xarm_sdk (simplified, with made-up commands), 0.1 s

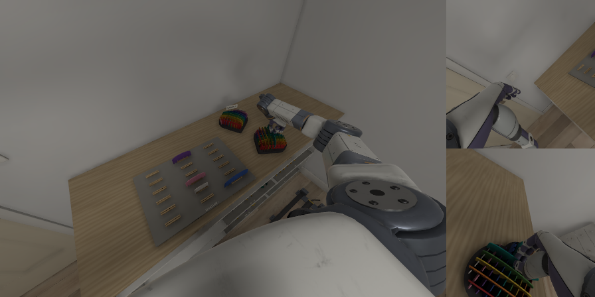R 554 -571 90, 4 6 -100, -30 -95 -7, 0, tips 16 40 124, 21 53 122, 5 52 124, -10 41 67, -21 38 63. L 357 513 489, 0 0 -100, -100 0 0, 96, tips 15 12 123, 21 -106 124, 4 -106 125, -13 -107 122, -28 -104 102. Base. Head -26 50. Camera 119 -34 688, 57 -28 -77, -44 -90 0
right.set_servo_cartesian([553.6, -571.3, 90.2, -176.0, -1.1, -17.5])
right.set_gripper_position(0)
right.move_thumb(15.6, 40.1, 123.7)
right.move_index(20.9, 52.7, 122.3)
right.move_middle(4.6, 52.0, 123.5)
right.move_ring(-10.1, 41.0, 67.1)
right.move_little(-20.9, 37.9, 62.5)
left.set_servo_cartesian([357.4, 512.9, 489.0, 180.0, 0.0, -90.0])
left.set_gripper_position(850)
left.move_thumb(15.0, 12.0, 123.1)
left.move_index(21.1, -105.7, 124.2)
left.move_middle(4.0, -106.2, 125.3)
left.move_ring(-12.6, -106.9, 121.5)
left.move_little(-28.2, -104.4, 102.2)
base.move(0.0, 0.0, 0.0)
head.move(-26.4, 50.3)

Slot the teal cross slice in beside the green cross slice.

right.set_servo_cartesian([553.6, -571.3, 84.2, -176.0, -1.1, -17.5])
right.move_thumb(16.2, 51.3, 119.7)
right.move_index(21.0, 46.0, 119.9)
right.move_middle(4.8, 46.8, 121.0)
right.move_ring(-10.7, 40.3, 66.7)
right.move_little(-21.3, 37.7, 62.8)
head.move(-26.3, 50.3)
